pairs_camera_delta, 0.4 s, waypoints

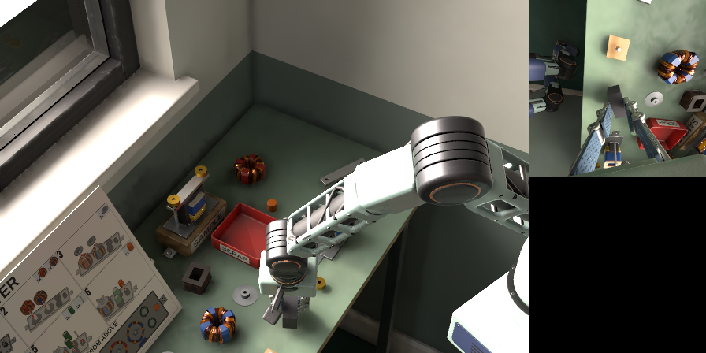R 48 232 1575, 5 44 89, -100 -5 8, 26. Camera 2120, -3 -69 -72

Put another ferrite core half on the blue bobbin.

position x=+34 y=-130 z=-15 rotation rx=+0.7 ry=+7.8 rz=+8.0 grip=-10
